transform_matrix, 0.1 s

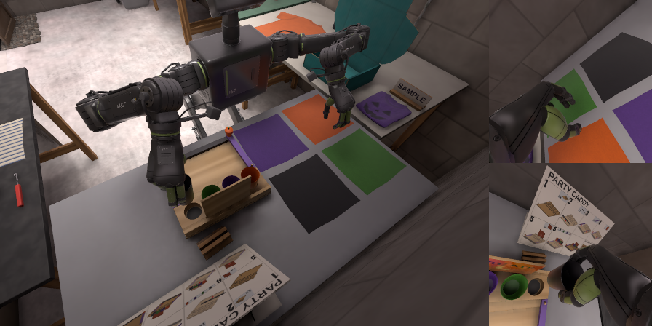R 460 -407 237, -7 -8 -99, 90 -44 -3, 54, tips 14 12 124, 23 81 125, 6 81 125, -10 43 56, -22 42 51. L 433 192 130, 0 0 -100, -100 -1 0, 40, tips 15 -19 125, 24 -74 125, 6 -75 125, -10 -41 66, -22 -39 60. Base. Camera 758 -413 725, -47 31 -83, 53 85 1
right matrix: 0.433 0.898 -0.075 0.460 0.895 -0.438 -0.078 -0.407 -0.102 -0.033 -0.994 0.237; gripper: 0.054; thumb: 0.014 0.012 0.124; index: 0.023 0.081 0.125; middle: 0.006 0.081 0.125; ring: -0.010 0.043 0.056; little: -0.022 0.042 0.051
left matrix: 0.010 -1.000 0.001 0.433 -1.000 -0.010 -0.001 0.192 0.001 -0.001 -1.000 0.130; gripper: 0.040; thumb: 0.015 -0.019 0.125; index: 0.024 -0.074 0.125; middle: 0.006 -0.075 0.125; ring: -0.010 -0.041 0.066; little: -0.022 -0.039 0.060
base: 0.000 0.000 0.000

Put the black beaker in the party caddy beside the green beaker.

right matrix: 0.464 0.882 -0.078 0.448 0.880 -0.469 -0.074 -0.412 -0.102 -0.034 -0.994 0.208; gripper: 0.039; thumb: 0.015 0.022 0.124; index: 0.024 0.077 0.125; middle: 0.006 0.076 0.124; ring: -0.011 0.042 0.056; little: -0.021 0.042 0.051
left matrix: 0.010 -1.000 0.001 0.432 -1.000 -0.010 -0.001 0.192 0.001 -0.001 -1.000 0.130; index: 0.023 -0.074 0.125; middle: 0.006 -0.074 0.125; ring: -0.010 -0.041 0.067; little: -0.021 -0.039 0.060
